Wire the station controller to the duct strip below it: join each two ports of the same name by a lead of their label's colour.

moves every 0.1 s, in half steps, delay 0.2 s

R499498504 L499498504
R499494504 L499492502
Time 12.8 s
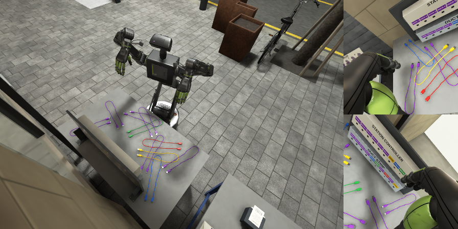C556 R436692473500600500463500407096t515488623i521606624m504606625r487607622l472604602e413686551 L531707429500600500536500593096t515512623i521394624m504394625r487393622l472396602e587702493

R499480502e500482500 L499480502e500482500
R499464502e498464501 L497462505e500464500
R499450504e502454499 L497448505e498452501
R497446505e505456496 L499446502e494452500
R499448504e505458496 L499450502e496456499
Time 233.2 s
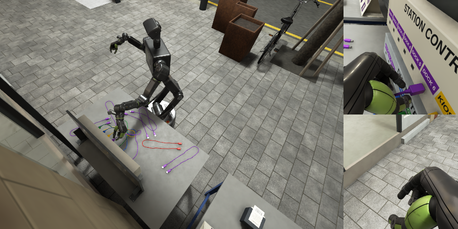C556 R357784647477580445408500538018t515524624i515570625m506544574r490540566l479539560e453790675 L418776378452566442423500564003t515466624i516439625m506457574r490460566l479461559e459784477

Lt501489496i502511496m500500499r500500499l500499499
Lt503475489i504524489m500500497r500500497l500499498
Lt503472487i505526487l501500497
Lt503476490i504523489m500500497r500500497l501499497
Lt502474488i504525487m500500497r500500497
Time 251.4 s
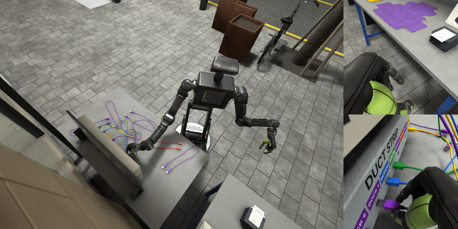C556 R437815361457579457428499569003t515535624i516560625m507546562r490543556l478542551e517783430 L704784366450580466444500583018t515477624i515430625m506457574r490459566l478461560e688802445

R494498493
R495498491498500499500t503517495i503483494m500499501
R495496491t504520493i504480492
Rt504523491i504477490
Rt505525489i505473488
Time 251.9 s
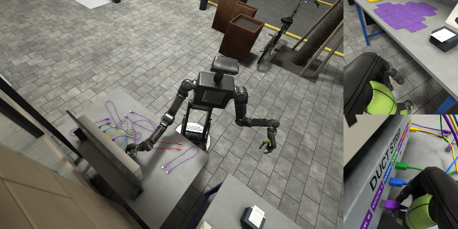C556 R436815360457579457428499569003t514535624i515560626m507546562r490543556l478542551e517781428 L704784366450580466444500583018t515477624i515430625m506457574r490459566l478461560e688802445

Rt505527488i504470486
R499498496t504521492i503476490
R499498502t502508498i502492498
R499500504t500499500i501501500
R499500504t500497500i501503500
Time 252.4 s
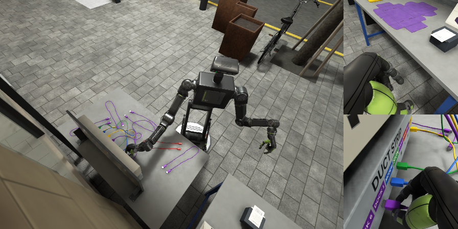C556 R436815360457579457428500570002t514536624i515561625m507545563r490543556l478542551e516781428 L704784366450580466444500583018t515477624i515430625m506457574r490459566l478461560e688802445

R502500506498498501500i501503500
R505500509491496507500i501502500
R508500514483492515500i501501500
R510502520480492518500t501498500i499500500m500499505r500499502l500499501
R511502518481492515500t501497501m500499506r500498506l501498505
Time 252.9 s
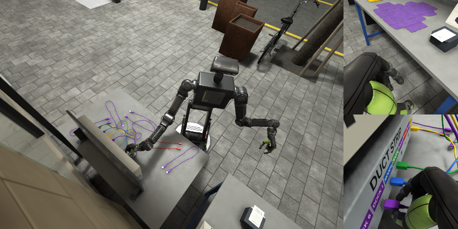C556 R437815360457577454427500568007t514533624i517564626m507545563r490543556l478542551e517784430 L704784366450580466444500583018t515477624i515430625m506457574r490459566l478461560e688802445

R507500511488494509500m500500506r500498505l500498504
Rm500500502r500499507l501498506
R499498502499500502500t500499500m500500502r500499505
Rt500506500i500494500m499499505r500499505l501500504
R501498502
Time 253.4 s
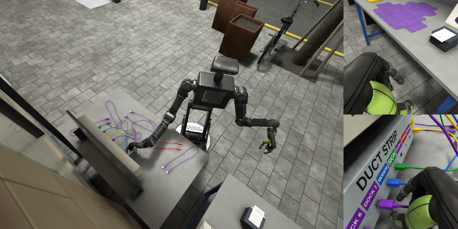C556 R438815363452566442423500564010t515530625i516565626m507544569r490541563l478539557e520793440 L704784366450580466444500583018t515477624i515430625m506457574r490459566l478461560e688802445

Rt500506500i500493500r500500501
Rt501505498i501494498
Rt502517494i503482493m500501498r500500498l500500498
Rt503527488i505473487m501500497r500500497
Rt502523490i504478489l501500497
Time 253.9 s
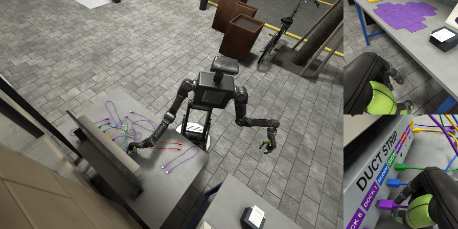C556 R438815363451565442423500564000t515536624i516558626m506543574r490540566l479539559e520793440 L704784366450580466444500583018t515477624i515430625m506457574r490459566l478461560e688802445

Rt502517493i503483492m500500497r500500497
Rt501510497i502489496m500500497r500500497l501501498
Rt500497501i499503501m500500503r500500503l500500503
R498500501t500502499i500497499m500500503r500500502l500500502
R495498495m500501500r500501500l499500500
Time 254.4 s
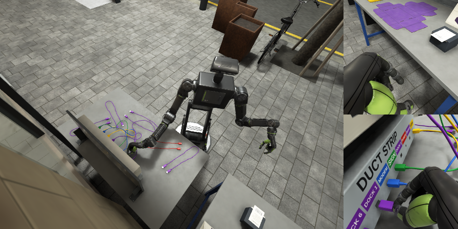C556 R438815363451565442423500564000t515543623i517552624m506543569r490540562l479540556e520793440 L704784366450580466444500583018t515477624i515430625m506457574r490459566l478461560e688802445

R493496491m500500497r500500497l500500498
R492496486t501504499m500500497r500500497l500500498
R491496482m500500497r500500497l501501498
R491496475r500501498
R490498472
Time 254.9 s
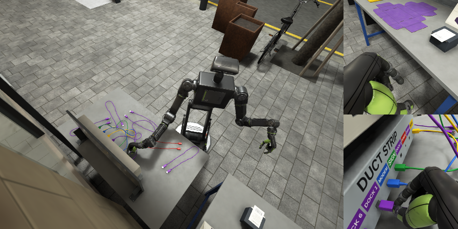C556 R438815363451566443424499565000t515541623i517553624m506544569r490540561l478540556e520792439 L704784366450580466444500583018t515477624i515430625m506457574r490459566l478461560e688802445

Rt501505499i501494498
Rt501506499i501493498m500500499r500501499l500500499
Rt501507498i502491497
Rt501507497m500500498r499501498l500500498
Rt501504498i501493498m500500497r499501498
R492502471t501502499i501495498
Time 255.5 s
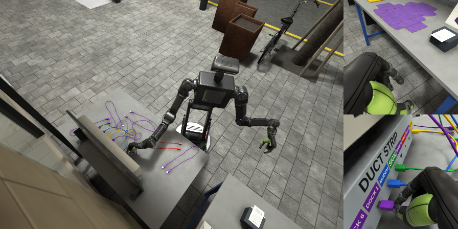C556 R438815362451566444425499566000t515543623i516554625m507544567r490542559l479541554e519791437 L705783367450580466444500583018t515477624i515430625m506457574r490459566l478461560e688802445

R496502470t501501500i501496499m500500499
Rt500495502i500501501m500499506r500499505l500499505
R494502471
Rl500499504
Rt500498500m500500502r500500502l500500502
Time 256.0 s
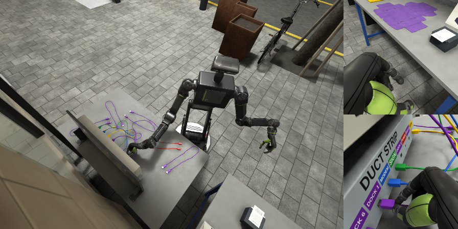C556 R439815362450566444425499566000t515540624i516558626m507543569r490541562l478540556e520790437 L705783366450580466444500583018t515477624i515430625m506457574r490459566l478461560e688802445

Ri501496499m500500502r500500502l500500502
R490502472i501495499m500500502r500500502
R494502471m500500502l501500501
Ri501494498m500500502r500499501
R492502471l501499501
Ri502491497r500499501
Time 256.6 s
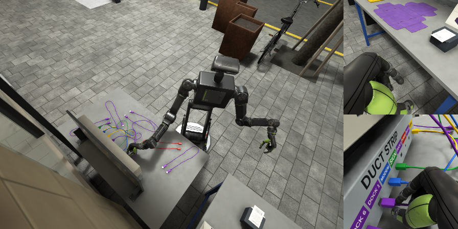C556 R439815361450566444425499566000t515538624i515560627m507543573r490541565l478540559e520790436 L705783367450580466444500583018t515477624i515430625m506457574r490459566l478461560e688802445

Ri502490497
Ri502489497
R494500471i502488497
R497500468i502487497
hold
Ri503484495
Ri503483495
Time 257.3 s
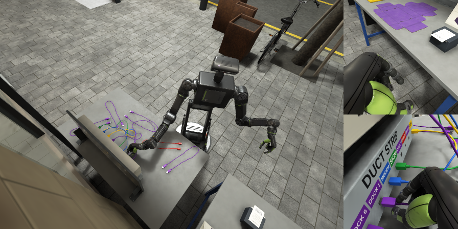C556 R440815361450567445425499566000t515538624i515562627m507543574r490540566l479539560e520790435 L704783366450580466444500583018t515477624i515430625m506457574r490459566l478461560e688802445

Ri503482494
Ri503481494
R497502466i504480493
R500502461i504480493
Ri504479492
Ri504477492
Ri504476491
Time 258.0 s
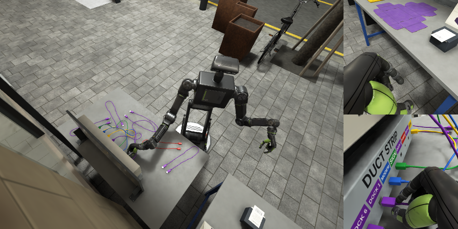C556 R440815361449567445426499567000t515538624i515562627m507543574r490540566l479539560e520789435 L704783367450580466444500583018t515477624i515430625m506457574r490459566l478461560e688802445

Ri505475490
Ri505474490
R500502461i505473489
R502502460i505472489
Ri505471488
R498502463
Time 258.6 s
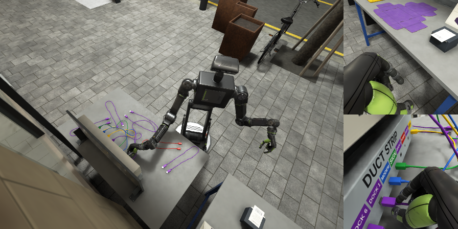C556 R440815361449567446426498567000t515538624i515561627m507543574r490540566l479539560e521789435 L704783367450580466444500583018t515477624i515430625m506457574r490459566l478461560e688802445

Ri505474488
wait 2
R496504464i505474488
R493506467
Ri505474488
R496506464
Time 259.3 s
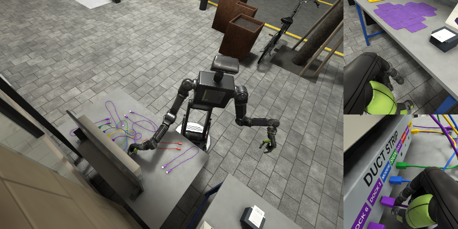C556 R440815360449567445426498567000t515538624i516556626m507543574r490540566l479539560e521789435 L705783367450580466444500583018t515477624i515430625m506457574r490459566l478461560e688802445

hold
Ri504477489
R499504465t500494500i503484490
R499502482t500488500i502493492
R499498496i500497494
